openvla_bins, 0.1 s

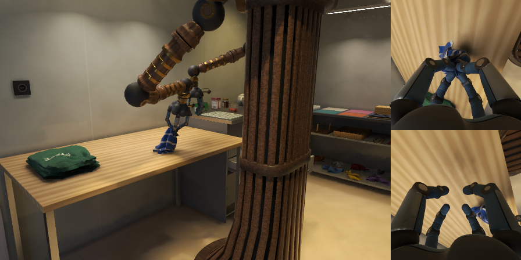R -11 -119 1909, 0 98 22, -54 18 -82, 54, tips 0 -37 179, 37 0 179, 0 37 179, -37 0 179. L -126 -12 1687, -26 86 45, 97 24 11, 7, tips 0 15 174, 15 1 173, 0 -12 172, -15 0 173. Base. Camera 1319, 0 -98 -22

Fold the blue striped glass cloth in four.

127 129 128 128 120 126 70 128 128 128 128 128 128 128 128 128 128 128 128 131 135 126 130 127 130 0 128 128 128 128 128 128 128 128 128 128 128 128 128 128 128
